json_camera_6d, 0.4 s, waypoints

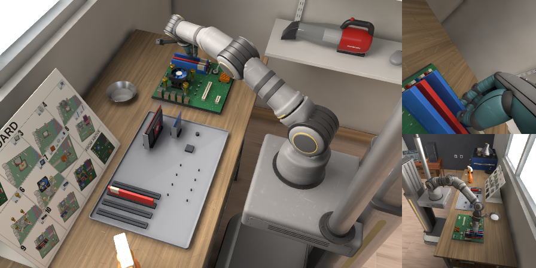R -30 -284 1393, 15 68 72, 30 -72 62, 3, tips 13 31 104, 20 46 105, 6 47 105. Base. Camera 926, 3 -65 -76
{"arm": {"position": [-0.030, -0.284, 1.393], "rotation": [-0.942, -0.123, 0.312, 0.301, -0.722, 0.624], "gripper": 0.003, "thumb": [0.013, 0.031, 0.104], "index": [0.020, 0.046, 0.105], "middle": [0.006, 0.047, 0.105]}, "base": [0.000, 0.000, 0.000]}

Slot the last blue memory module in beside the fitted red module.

{"arm": {"position": [-0.030, -0.290, 1.384], "rotation": [-0.942, -0.122, 0.313, 0.301, -0.722, 0.624], "gripper": 0.000, "thumb": [0.014, 0.041, 0.101], "index": [0.019, 0.042, 0.104], "middle": [0.005, 0.042, 0.103]}, "base": [0.000, 0.000, 0.000]}
